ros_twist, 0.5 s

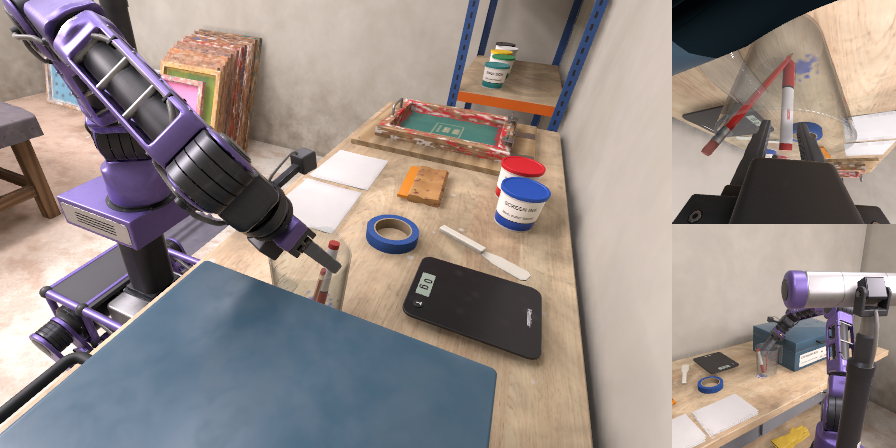R 580 -144 122, 27 57 -77, -90 44 1, 32. Camera 763 -552 493, -31 76 -57, 91 41 5

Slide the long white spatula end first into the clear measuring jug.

twist: {linear: {x: -0.035, y: -0.066, z: 0.151}, angular: {x: -0.06, y: 0.04, z: 0.08}}
gripper: {position: 0.032}
